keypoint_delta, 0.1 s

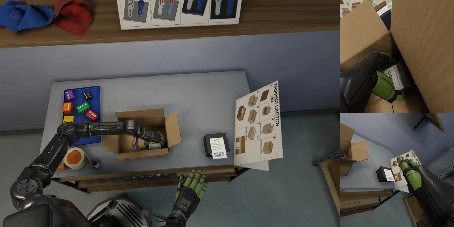R 70 939 104, 15 95 26, 46 -30 83, 30, tips 55 104 74, 27 144 97, 4 154 102, -18 145 97, -40 122 85. L -77 1207 383, 2 99 -17, -99 0 -10, 61, tips 15 -10 124, 21 -86 125, 4 -86 125, -12 -86 122, -28 -82 109. Base. Camera 1237, 1 90 44, 100 -1 0

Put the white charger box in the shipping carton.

R500500500497501496501498504t500500500i500499500m500500500r501500500l500500499 L500500500495499500504499500t500502500i500498500m500498500r500498500l500498500 B500500500
